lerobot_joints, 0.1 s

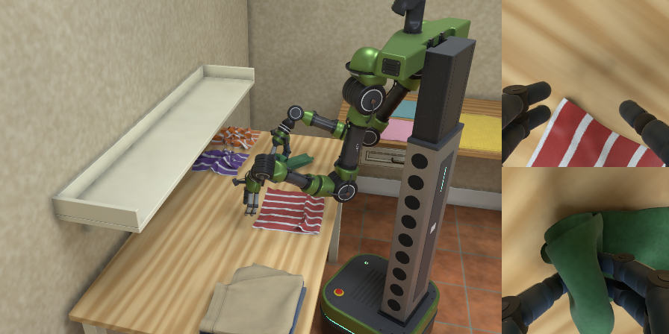R joints -29 20 89 30 -76 136, 542 107 46, 2 7 -100, -27 -96 -7, 8, tips 0 -13 143, 12 12 145, -12 12 145. L joints 57 3 118 43 -106 99, 373 529 86, 14 18 -97, 80 -61 0, 60, tips 0 39 145, 12 -38 146, -12 -38 146. Torso joints 588. Base. Camera -659 1669 1182, 57 -64 -51, -76 -65 -2
{"right_j1.pos": -29.1, "right_j2.pos": 19.9, "right_j3.pos": 88.9, "right_j4.pos": 30.4, "right_j5.pos": -76.4, "right_j6.pos": 135.9, "right_grip.pos": 7, "right_thumb_x.pos": 0.0, "right_thumb_y.pos": -13.2, "right_thumb_z.pos": 143.5, "right_index_x.pos": 11.5, "right_index_y.pos": 12.2, "right_index_z.pos": 145.0, "right_middle_x.pos": -11.5, "right_middle_y.pos": 12.2, "right_middle_z.pos": 145.0, "left_j1.pos": 56.7, "left_j2.pos": 3.1, "left_j3.pos": 118.4, "left_j4.pos": 43.2, "left_j5.pos": -105.9, "left_j6.pos": 99.4, "left_grip.pos": 48, "left_thumb_x.pos": 0.0, "left_thumb_y.pos": 39.0, "left_thumb_z.pos": 145.3, "left_index_x.pos": 11.5, "left_index_y.pos": -38.0, "left_index_z.pos": 146.2, "left_middle_x.pos": -11.5, "left_middle_y.pos": -38.2, "left_middle_z.pos": 146.1, "t1.pos": 588.1, "forward.pos": 0.0, "left.pos": 0.0, "turn_left.pos": 0.0}

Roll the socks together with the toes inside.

{"right_j1.pos": -25.6, "right_j2.pos": 15.4, "right_j3.pos": 92.9, "right_j4.pos": 40.3, "right_j5.pos": -71.1, "right_j6.pos": 130.8, "right_grip.pos": 0, "right_thumb_x.pos": 0.0, "right_thumb_y.pos": -6.9, "right_thumb_z.pos": 141.1, "right_index_x.pos": 11.5, "right_index_y.pos": 7.2, "right_index_z.pos": 143.3, "right_middle_x.pos": -11.5, "right_middle_y.pos": 8.5, "right_middle_z.pos": 144.0, "left_j1.pos": 56.7, "left_j2.pos": 3.1, "left_j3.pos": 118.4, "left_j4.pos": 43.1, "left_j5.pos": -105.9, "left_j6.pos": 99.4, "left_grip.pos": 48, "left_thumb_x.pos": 0.0, "left_thumb_y.pos": 39.5, "left_thumb_z.pos": 145.3, "left_index_x.pos": 11.5, "left_index_y.pos": -38.2, "left_index_z.pos": 146.2, "left_middle_x.pos": -11.5, "left_middle_y.pos": -38.5, "left_middle_z.pos": 146.1, "t1.pos": 588.1, "forward.pos": 0.1, "left.pos": -0.1, "turn_left.pos": 0.0}
